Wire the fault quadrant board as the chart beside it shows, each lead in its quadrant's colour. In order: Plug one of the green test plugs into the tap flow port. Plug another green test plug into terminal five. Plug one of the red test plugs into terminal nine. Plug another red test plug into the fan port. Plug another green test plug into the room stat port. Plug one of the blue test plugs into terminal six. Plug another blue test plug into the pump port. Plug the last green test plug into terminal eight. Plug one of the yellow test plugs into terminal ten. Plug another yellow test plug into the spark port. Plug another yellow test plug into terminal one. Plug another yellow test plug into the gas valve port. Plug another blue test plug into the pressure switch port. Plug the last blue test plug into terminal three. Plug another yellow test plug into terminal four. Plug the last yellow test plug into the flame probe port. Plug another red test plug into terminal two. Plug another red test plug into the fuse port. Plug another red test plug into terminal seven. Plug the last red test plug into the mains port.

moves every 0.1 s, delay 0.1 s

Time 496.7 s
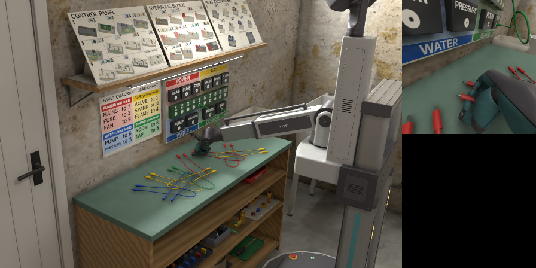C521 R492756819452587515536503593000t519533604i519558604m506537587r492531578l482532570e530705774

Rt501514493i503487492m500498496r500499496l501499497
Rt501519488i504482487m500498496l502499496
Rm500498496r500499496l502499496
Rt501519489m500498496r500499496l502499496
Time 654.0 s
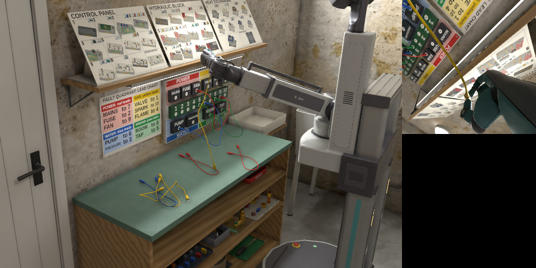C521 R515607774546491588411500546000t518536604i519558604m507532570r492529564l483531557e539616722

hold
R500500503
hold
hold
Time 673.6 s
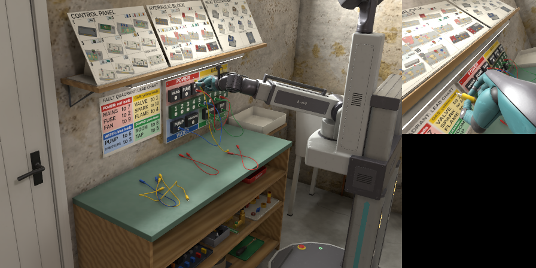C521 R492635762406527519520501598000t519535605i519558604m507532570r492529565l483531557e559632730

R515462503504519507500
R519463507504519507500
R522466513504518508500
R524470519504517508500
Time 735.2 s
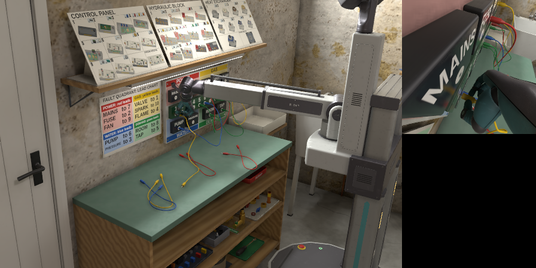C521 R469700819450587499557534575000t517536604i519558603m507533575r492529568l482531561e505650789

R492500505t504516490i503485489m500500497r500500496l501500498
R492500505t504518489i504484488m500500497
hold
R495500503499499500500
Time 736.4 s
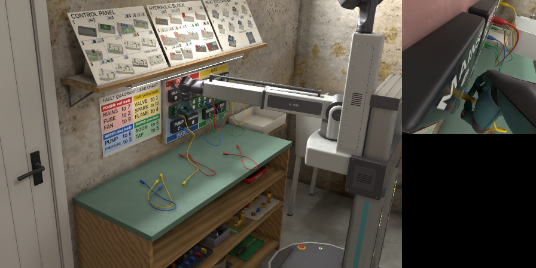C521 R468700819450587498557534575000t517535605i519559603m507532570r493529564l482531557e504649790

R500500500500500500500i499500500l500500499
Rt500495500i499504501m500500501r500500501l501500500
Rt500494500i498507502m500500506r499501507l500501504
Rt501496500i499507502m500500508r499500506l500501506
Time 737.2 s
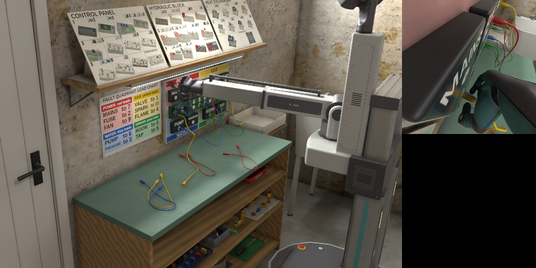C521 R468700819450587498557534575007t518528604i518568605m507534579r492530575l482532567e504649789

R516490495t499493501i499507500m500501503r499501502
R523490489500498500500m500501503
R526491485501495501500m499502505l501500501
R524495482502491502500
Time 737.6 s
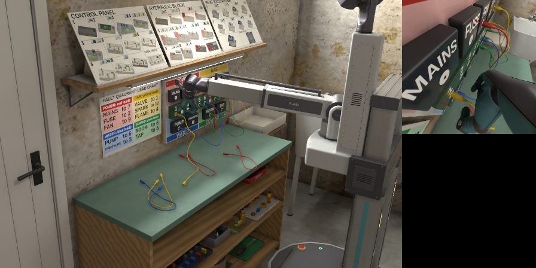C521 R475695815450587497555534576019t517521605i517575605m507535583r491531578l482532570e510646787

R521502478503486502500
R517507476503483502500l500500501
R513511476504482502500
R509514475504482503500
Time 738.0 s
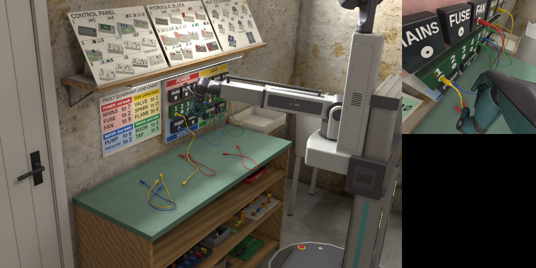C521 R484697805448585491537532587020t517521605i517575605m506536586r491532578l482532570e525647778

R506516474503482503500
R504517474503482502500
R503518475503482502500
R501519474503482502500
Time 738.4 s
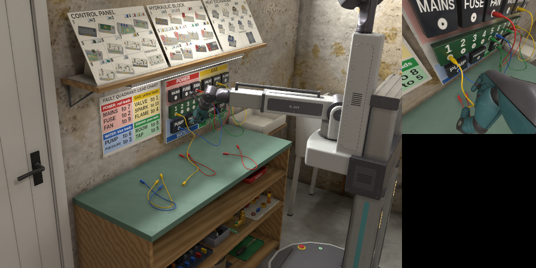C521 R486703794449584482511527596020t517521605i517575605m506536586r491532578l481532571e535655770

R500519474503481502500
R500519475503481502500
R499519475502482503500
R499520475502482503500
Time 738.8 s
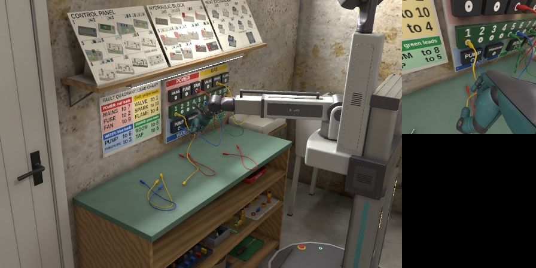C521 R486712782453584473484522596020t517521605i517575605m506536586r491532578l481532571e541663764

R498519475503482502500
R498519475503481502500
R498520476502481502500
R498520476502482502500
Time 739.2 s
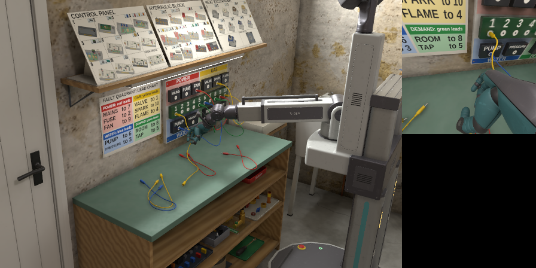C521 R485720770459584465458517589020t517521605i517575605m506536586r491532578l481532571e545671760

R498519476502482502500
R497519476502481502500
R497519476502481502500
R497519476502482502500
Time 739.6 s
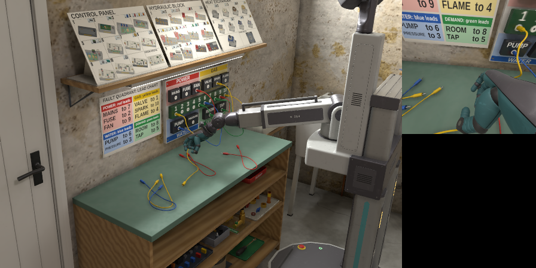C521 R484729759467584458435512575020t517521605i517575605m506536586r491532578l481532571e546679758

R498519477502482502500
R497518476502481502500
R497519476502481502500
R497519476502482502500
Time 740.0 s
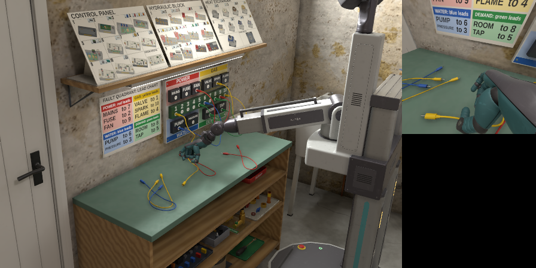C521 R484737748477586454417507555020t517521605i517575605m506536586r491532578l481532571e545687756

R497519476501482502500
R497516478501483502500
R498513483501487501500
R499509489500491501500
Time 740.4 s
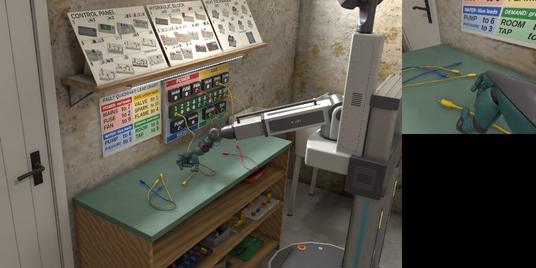C521 R483744738486587452406503533020t517521605i517575605m506536586r491532578l481532571e541694754

R499504495
hold
hold
hold
R498507494500501499500t500502499i500497500
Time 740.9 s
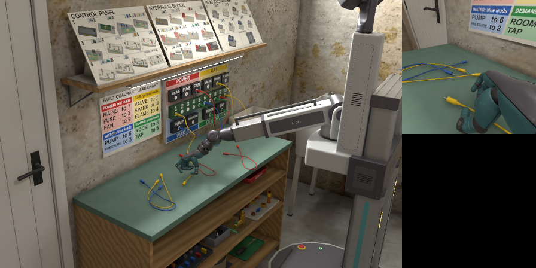C521 R483746736488586451404502528020t517521605i517575605m506536586r491532578l481532571e540696753

R496514486500502499500t500505499i500495500
R495517481500503500500
R496516482500503500500t501504499i501495500
R496513486t501503500i501495500
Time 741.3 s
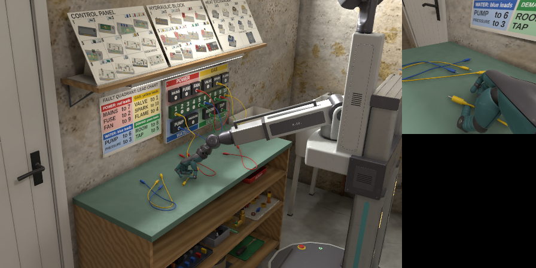C521 R481751731487587452405503531015t517524604i517572605m506536586r491532578l481532571e539700748

R497510491i501495500
R499509496t500502500i500495499
R500508500t500503500i500495499
R500506501t500503500i500496500
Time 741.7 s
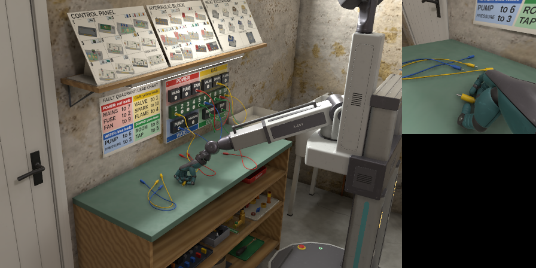C521 R480756726486587452405503532009t518527604i518566605m506536586r491532578l481532571e537704744

R500506501t500503500i500497501
Rt499503500i500497501
Rt499504500i500497501
R500503501i500497501
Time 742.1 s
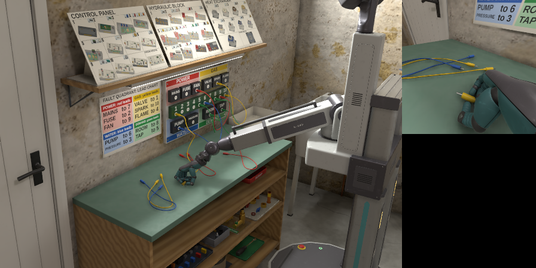C521 R480756726486587452405503532003t519530604i519561603m506536586r491532578l481532571e537705744

R500502501t499504501i500497501
Rt499504500i500501501
Rt499504499i500497499l501500500
Rt500511494i502490494m501499497r501499496l501500497
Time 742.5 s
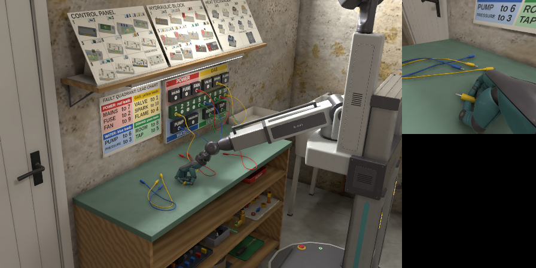C521 R480756726487587452405503532000t519533604i519558603m506536586r491532578l481532571e537705744

Rt501517490i504484489m501498496l502499496
R500501501m500498496r500499496
R500497501t501513493i503487492m500498496r500499496l502500496
R500492501t500511494i502490494m500498496r500499496l502500496
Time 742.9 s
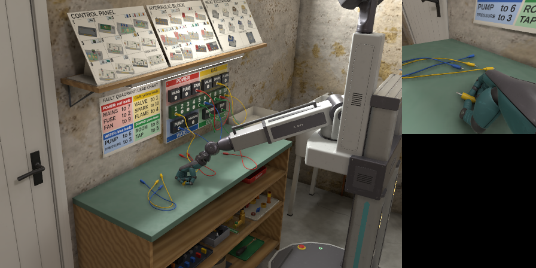C521 R480756726487587452405503532000t519536603i519557603m507535583r492531575l483531567e537705744

R501481503500501500500t500508496i502492496m500499496r500499496l501500496
R503472508501503500500t499503497i500496498m500499496r500499496l501499496
R507467517502507500500t500502498i499496499m500499496r500499496l500499496
R511465527502512500500i499496498m500499496r500499496l500500498
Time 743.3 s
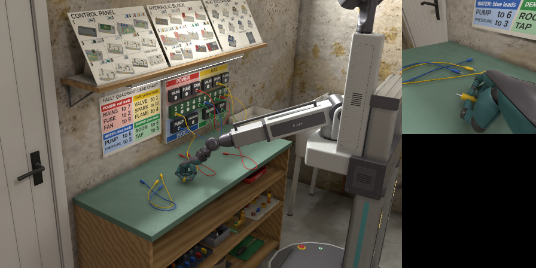C521 R480749727486587453406503534000t518536605i520558603m507533578r492530571l483531562e539698744

R516465535503516501500m500500497r500500496
R518466540504517501500i501494497m500500497
R518467542505518500500t499503497m500500497r500500497l501501499
R519469544505519500500t500504497m500500497r500500496
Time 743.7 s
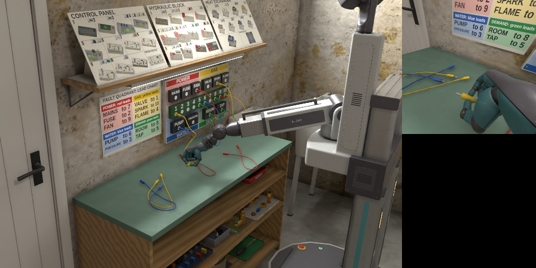C521 R486734741476589461415500552000t519536605i519559604m507532574r492529567l483531559e548685747

R520472545505518500500i501493496l501500499
R520473546505518500500t500505497m500500498
R520474546505518500500r500500497
R520475546505518501500
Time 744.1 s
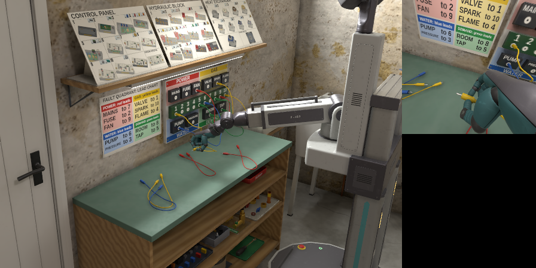C521 R494722760467591474431496573000t518536604i519558604m507532571r492529565l483531557e557675752

R521476547505519501500
R521477547505518500500
R522477548505518500500
R521478547505518500500
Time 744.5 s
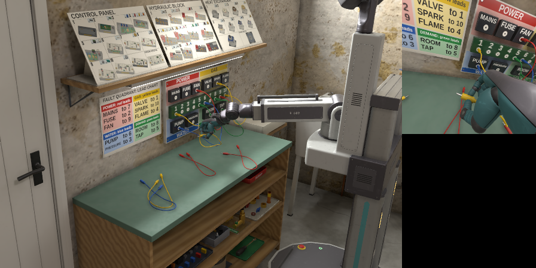C521 R503711779461592489452490587000t518536604i519558604m507532570r492529565l483531557e563667758

R521478547505519500500
R521479548505518500500
R521479548505518501500
R520479549505518501500
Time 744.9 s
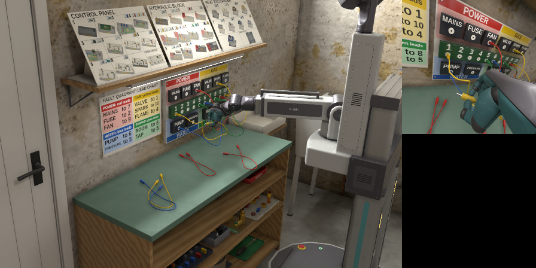C521 R512702799460592505476485596000t518536604i519558604m507532570r492529565l483531557e566661765

R519479549505518500500
R518480549505518500500
R517480549505518501500
R515480550505518501500
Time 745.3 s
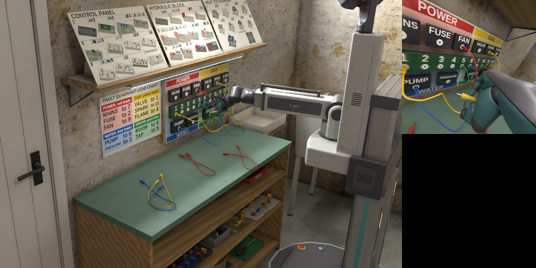C521 R521693820462590521501478598000t518536604i519558604m507532570r492529565l483531557e566655774

R513481551505518500500
R511482552505519500500
R508482554505519501500
R504484554505518501500
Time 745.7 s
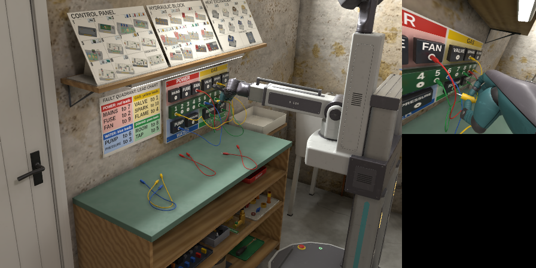C521 R527684841468588535527473592000t518536604i519558604m507532570r492529565l483531557e561651787

R499485554505518501500
R494487553504517500500
R488490548503514500500
R483494541503510500500
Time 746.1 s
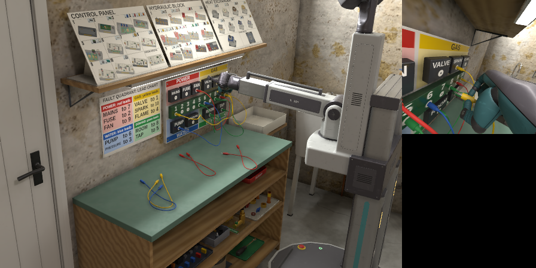C521 R528678864478585547549468581000t518536604i519558604m507532570r492529565l483531557e550647804

R483497528502505500500
R485499516501502500500
R491500506
Rt500502498i501495497
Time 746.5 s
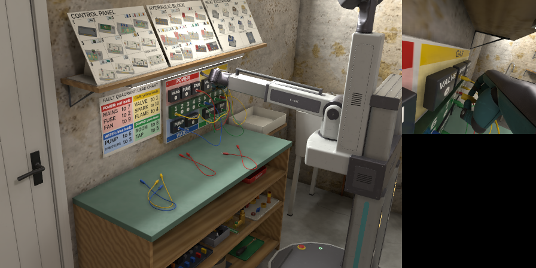C521 R522676877483584551557466575000t518536604i519558604m507532570r492529565l483531557e539646815

Rt501501499i501496498m500500502r499501500l500500502
R500500501m500501504r499501502l500500504
Rt500501499m500501505r499501503l500500505
R498500502499500499500m500501505
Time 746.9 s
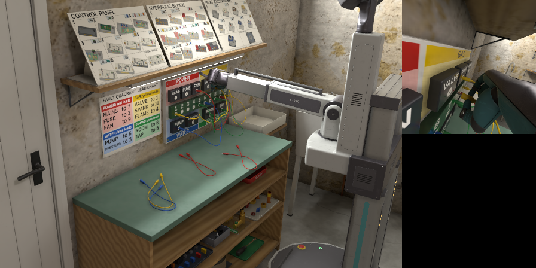C521 R521676877482584551557466575000t519535605i519558604m507533572r492529566l483531558e538647816

R494500503498501497500
R492500505497502497500
R493500505498501498500m500500501r500499500l501500503
R495500504
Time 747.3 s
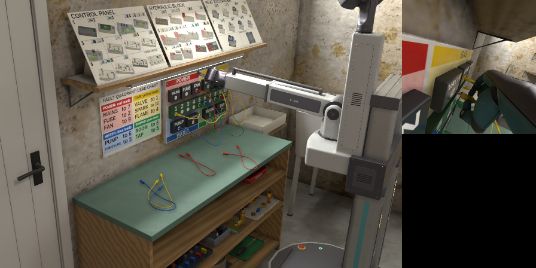C521 R519676878486586550557466575000t519535605i519558604m507533577r492530569l483531561e534646818

R496500503
hold
R499500502
hold
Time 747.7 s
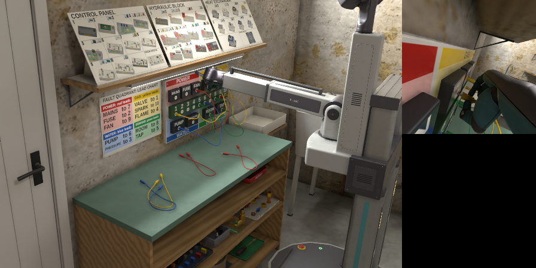C521 R517676879486586549557466575000t519535605i519558604m507533577r492529570l483530562e533646819

hold
hold
R497501502t500502498i501495497m500500501r500500499
R495501503t500505496i501493495m500500499r500500498l500501500
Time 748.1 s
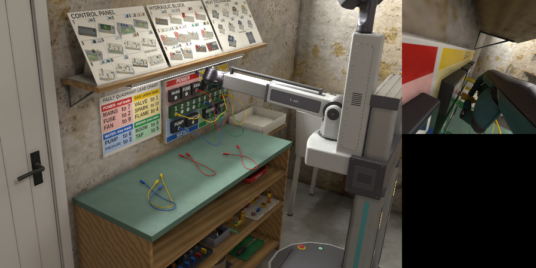C521 R517676879486586549557466575000t518535605i519558604m507533577r492529571l483530562e533646819

R494501504t501509495i502490493m500500497r500500497l501501498
R493501505t501511494i502488492m500499496r500499496
R492501505t502512493i503487492m500499496r500499496l501500497
R492501505t503514492i502486491m500499496r500500496
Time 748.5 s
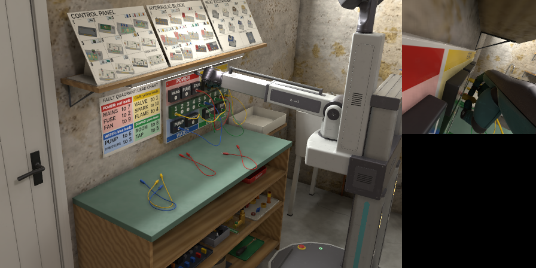C521 R515676880486586549557466575000t517536604i521557602m507533574r492529568l483531560e531646820

R492502505t504516490i502485490m500500497r500500496l500500498
R492502504t504518488i503484489m500500498
R492502504i504484489r500500497
Rm500500499
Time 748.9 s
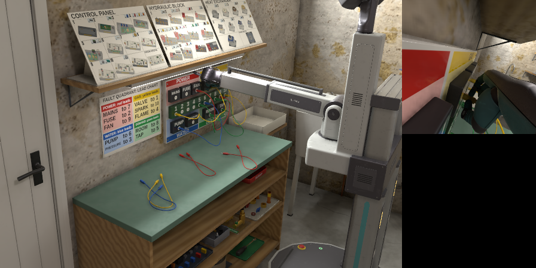C521 R514676881486586549557466575000t517536604i520557602m507532571r492529565l483531557e529646821

Rl501500500
hold
R496502502t504514492i503488492
R498502500t501505498i501496498r500500499l500500501
R500502499t500499500i500501500r500500501
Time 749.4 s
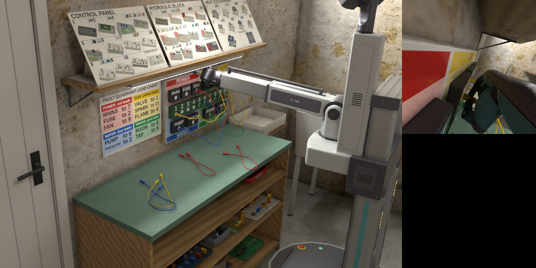C521 R514676881486586549557466575000t517536604i519557602m507532570r492529564l483531557e529646821

Rr500500501
Rt500499500r499500500
Rt500499500i500499500r500500499
Rt500496499i500501500
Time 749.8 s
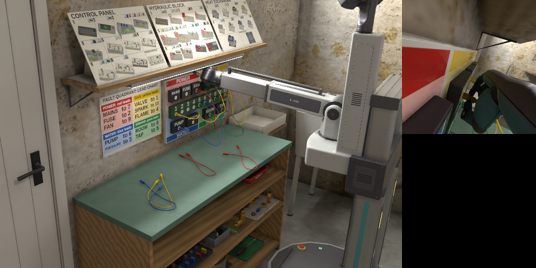C521 R514676881486586549557466575000t517535605i519560603m507532570r492529565l483531557e530646820

Rt499492500i499506501m500500505r500500503l500500503
Rt500495500i498507502m500501507r499501506l500500504
Ri498507503m499502511l500501509
R501498499t501501499i499502501m499502509l500500505
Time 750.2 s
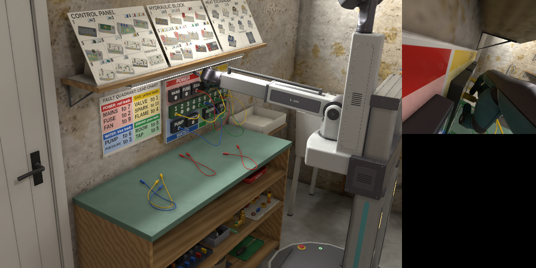C521 R514677880486586549557466575006t516529605i518565604m507533575r492529569l482531560e529646820

R503495497m500502506r500501503l500500506
R507493493m500501503r500501503l500501506
R513493488i500499500m500501503r500501503
R519497483m500501503r500501503l500501502
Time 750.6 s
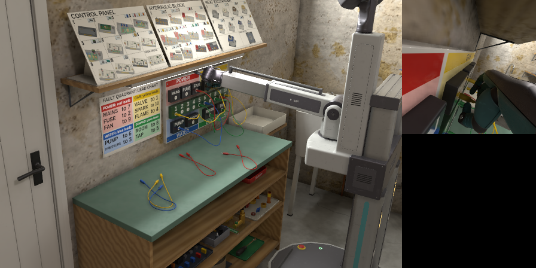C521 R516674878486586549557466575006t517530604i518567605m507535583r492530575l482531568e531644819

R523503481m500501503r500501503l500501502
R527511480m500501502
R529518479
R530522478
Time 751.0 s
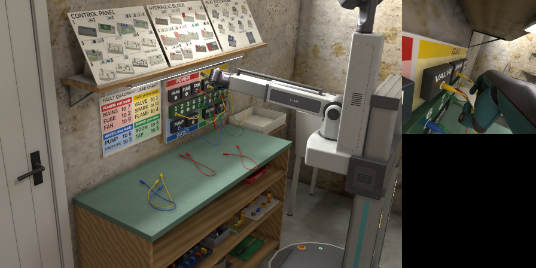C521 R526677869486586549556466575006t517530604i518566605m506536586r492532578l482532570e540646811

R528523479
R523521482
R518516487
R510509493
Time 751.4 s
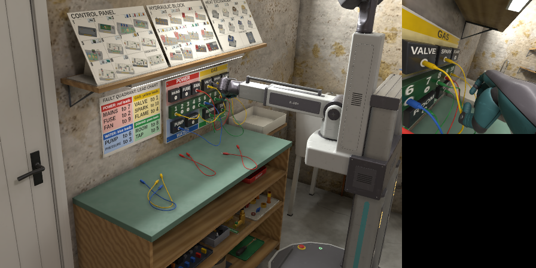C521 R537686861486586549556466575006t517530604i518566605m506536586r492532578l482532570e552654802

hold
hold
hold
hold
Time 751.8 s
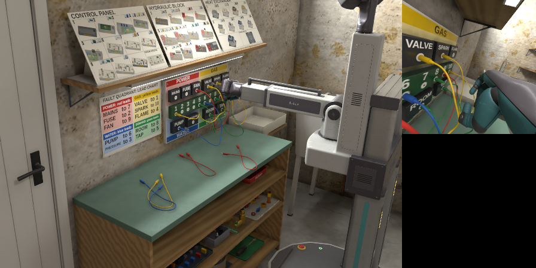C521 R539687859486586549557466575006t517530604i518566605m506536586r492532578l482532570e555655800

R500500501 B500501500
B502508500
B504520500
B507532501
B509543501
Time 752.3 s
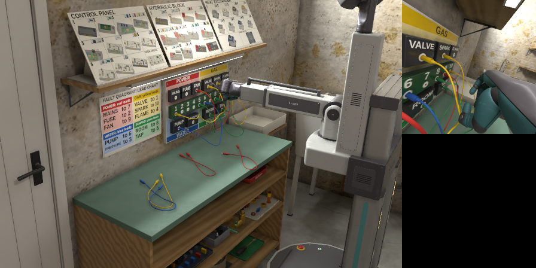C521 R537687857486586549557467575006t517530604i518566605m506536586r492532578l482532570e552655797

B511552501
B512559501
B514563501
B514563501
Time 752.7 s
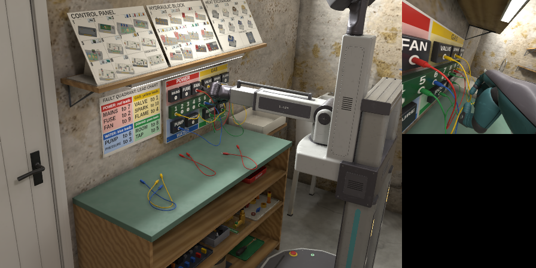C521 R521687841486586549556466575006t517530604i518566605m506536586r492532578l482532570e537655781

B513563501
B512560501
B511552501
B510544501
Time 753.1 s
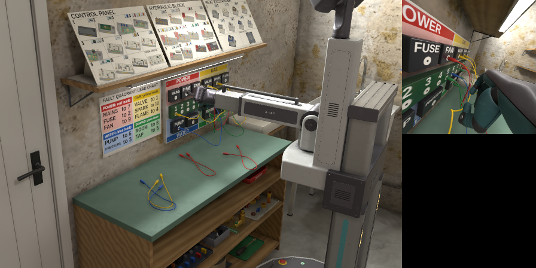C521 R501687821486586549556466576006t517530604i518566605m506536586r492532578l482532570e518655762

B507532500
B504520500
B502509500
hold
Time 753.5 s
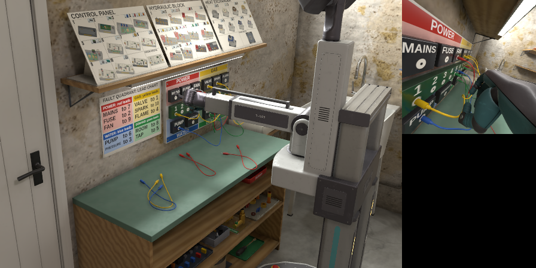C521 R491687810486586549556466576006t517530604i518566605m506536586r492532578l482532570e508655751

hold
hold
R498501498t500499500
R493507491499501501500t500496500i500504500
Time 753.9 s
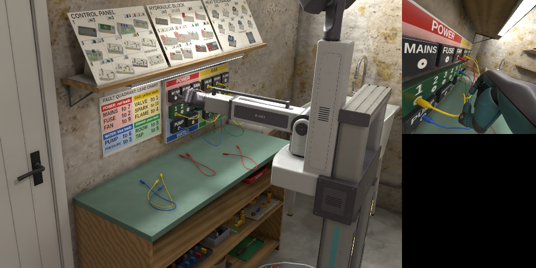C521 R491687810486586549556466576006t517530604i518566605m506536586r492532578l482532570e507655751

R487514481499502502500t500492502i499507500
R480520471498502503500t499492502i499508500
R476525463497503504500
R474528460497503505500
